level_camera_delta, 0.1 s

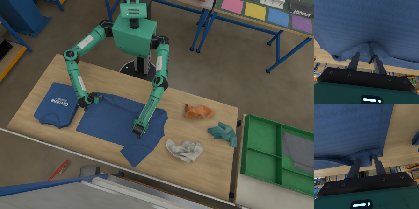R -410 1282 582, 18 77 61, -96 0 28, 40. L -13 1269 373, 16 80 57, -96 -1 27, 40. Base. Camera 2123, 7 93 37, 100 -8 0

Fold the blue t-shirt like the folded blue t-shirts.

R499497498499500500500 L500497499499500500500 B500500500
